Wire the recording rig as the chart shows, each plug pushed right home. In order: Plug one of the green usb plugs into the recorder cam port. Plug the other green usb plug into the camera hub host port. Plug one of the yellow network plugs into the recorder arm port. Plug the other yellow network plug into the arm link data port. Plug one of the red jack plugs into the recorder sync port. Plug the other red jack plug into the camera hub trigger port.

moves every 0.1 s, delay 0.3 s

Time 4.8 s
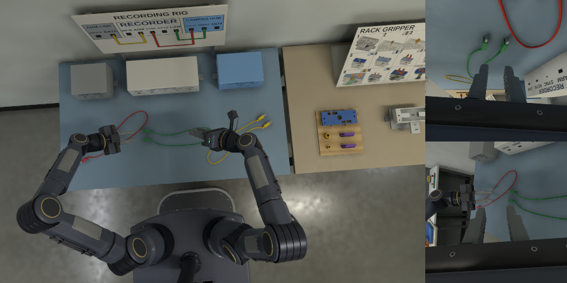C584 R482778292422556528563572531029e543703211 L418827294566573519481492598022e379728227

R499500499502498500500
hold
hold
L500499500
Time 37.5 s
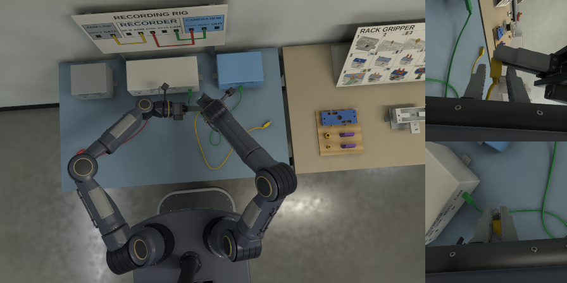C584 R495810323487593534575532442011e544721245 L492810318597523505524405479029e388771257

hold
hold
hold
hold
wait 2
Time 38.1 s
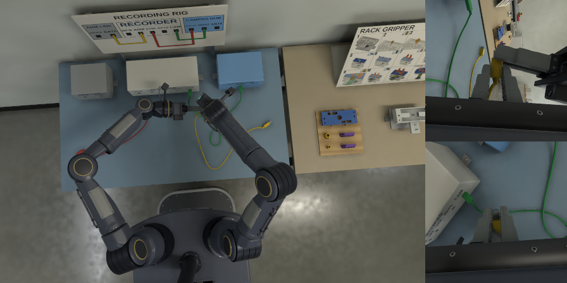C584 R495810323487593534575532442011e544721245 L492810318597523505524405479015e388771257

R500499499500500500514
hold
hold
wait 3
R501491496
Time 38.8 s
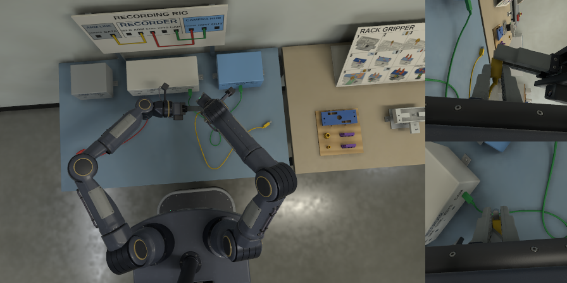C584 R495810323487593534575532442019e544721245 L492810318597523505524405479015e388771257

R504476490
R507463479 L493502499502498504500
R511459466 L479508499504494511500
R512463463 L467513499505491518500
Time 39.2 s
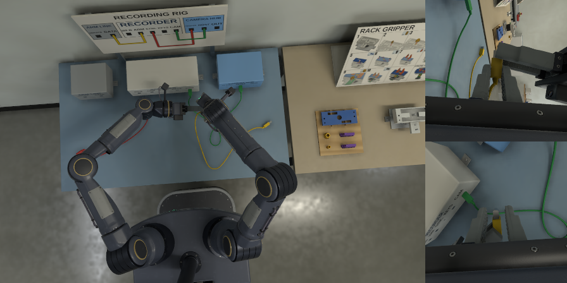C584 R495809323487593534575532442025e544720245 L492810318597523505524405479015e388771257

R510470468 L460516500506488524500
R506481480 L459517500507486527500
R503491491 L457516500508485528500
L458515500508485528500
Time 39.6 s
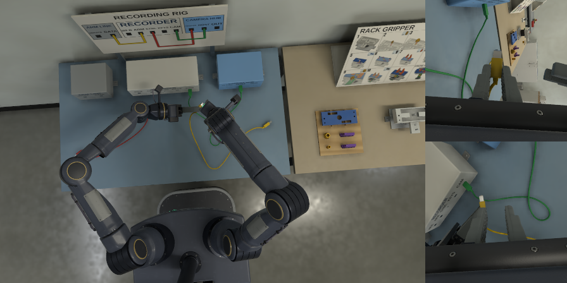C584 R500793310487593535575532442025e550712229 L484813318592537515540411477015e384762253

L457515501508485529500
L459514501508486527500
L461512502507486525500
L464513504506487524500
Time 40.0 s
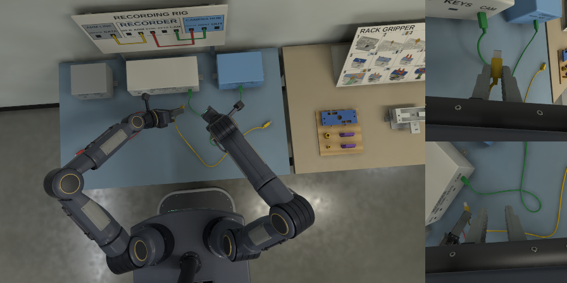C584 R501788305487593534575532442025e551709224 L465821318564566538576438481015e388739243

L465514507507487525500
L467515509507487524500
L474512512506490519500
L484511514504494512500
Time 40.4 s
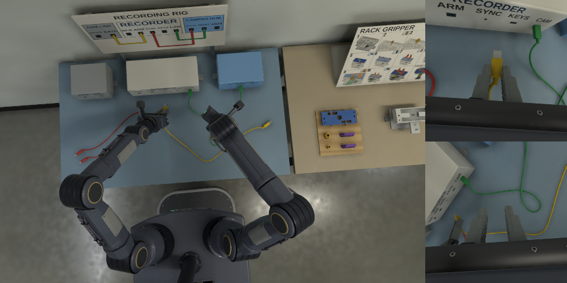C584 R501788305487593534575532442025e551709224 L448827320527579556596472494015e412722239

L492509510
L498504503500499502500
L499501499
R500499498
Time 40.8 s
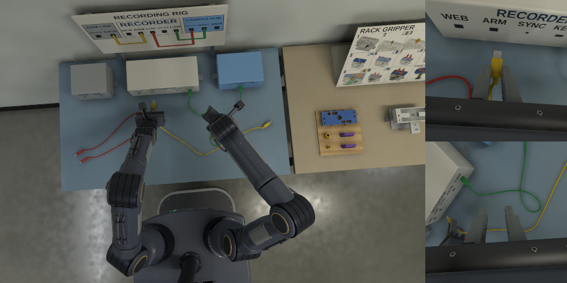C584 R501788306487593534575532442025e551709224 L437833325497577564600499507015e441725241

hold
hold
hold
L500500499
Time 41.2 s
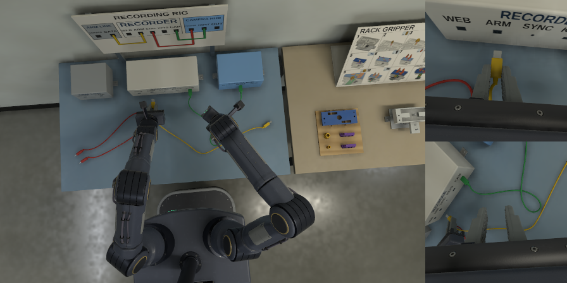C584 R501788305487593534575532442025e551709224 L436834326495577564600500508015e443726242

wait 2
L497498506500501500500
L496497513499502499500
L496497514
L498498511
L499499510
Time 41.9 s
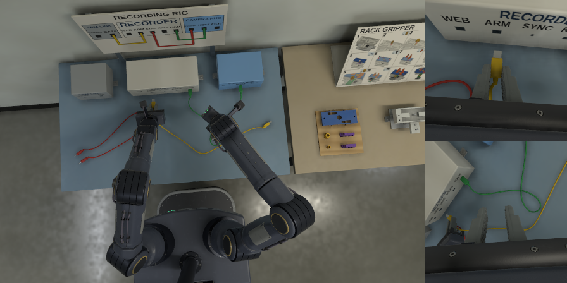C584 R501788305487593534575532442025e551709224 L436834327495577564600500507015e442727242

L499499510
L498498511501500500500
L499499511502500500500
L499499513
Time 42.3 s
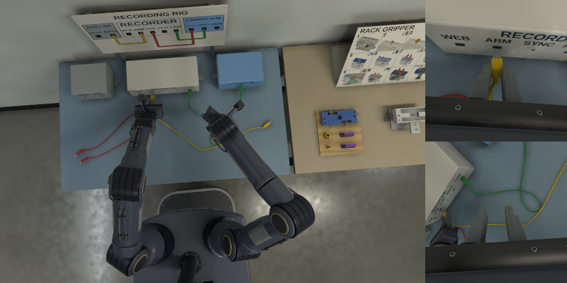C584 R501788305487593534575532442025e551709224 L435834333497577563600500506015e439729245

L499498514503500500500
L499498511
hold
hold
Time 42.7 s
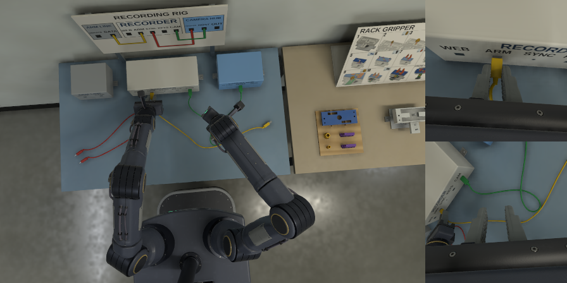C584 R501788305487593534575532442025e551709224 L434834337497577564600500506015e439731247

L499499503501501500500
L500499498500501500500
L500500497
hold
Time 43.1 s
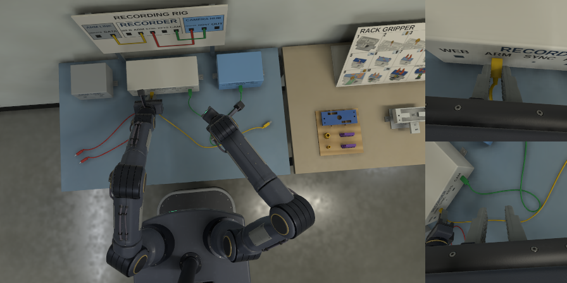C584 R501788305487593534575532442025e551710224 L434834337497577564600499506015e439731247

hold
L500499498500500500514
hold
hold
